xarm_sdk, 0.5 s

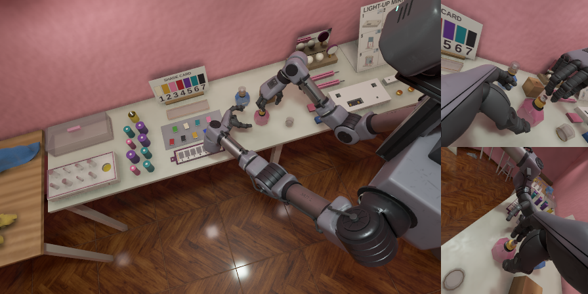R 547 -124 120, -1 1 -100, 42 91 1, 50, tips 15 14 125, 23 79 126, 5 79 125, -11 40 66, -27 37 59. L 606 -27 80, -41 -79 -47, -89 46 0, 81, tips 15 1 124, 25 -95 126, 5 -94 125, -11 -40 66, -27 -38 59. Base. Camera 164 462 1148, 36 -26 -90, -72 -69 -9
right.set_servo_cartesian([547.3, -124.0, 119.9, 179.7, -1.1, 155.5])
right.set_gripper_position(443)
right.move_thumb(15.0, 14.4, 124.8)
right.move_index(23.4, 79.5, 125.7)
right.move_middle(5.0, 79.4, 125.4)
right.move_ring(-11.3, 40.2, 65.9)
right.move_little(-27.0, 37.3, 59.3)
left.set_servo_cartesian([606.3, -27.4, 79.6, -179.9, -62.2, -117.4])
left.set_gripper_position(715)
left.move_thumb(15.3, 1.3, 124.4)
left.move_index(24.9, -94.5, 125.7)
left.move_middle(5.0, -94.4, 125.4)
left.move_ring(-11.3, -40.4, 66.0)
left.move_little(-27.1, -38.0, 59.1)
base.move(0.0, 0.0, 0.0)

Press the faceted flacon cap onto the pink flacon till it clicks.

right.set_servo_cartesian([530.6, -146.1, 126.0, 177.5, -16.4, 149.3])
right.set_gripper_position(459)
right.move_thumb(15.0, 13.5, 124.8)
right.move_index(23.7, 79.8, 125.8)
right.move_middle(5.0, 80.2, 125.8)
right.move_ring(-11.4, 40.4, 65.5)
left.set_servo_cartesian([606.6, -27.7, 79.6, -179.9, -62.2, -117.5])
left.set_gripper_position(712)
left.move_thumb(15.4, 1.1, 124.4)
left.move_index(24.7, -94.5, 125.7)
left.move_middle(5.0, -94.9, 125.4)
left.move_ring(-11.4, -40.4, 66.1)
left.move_little(-27.4, -37.9, 58.6)
base.move(0.1, 0.1, 0.0)
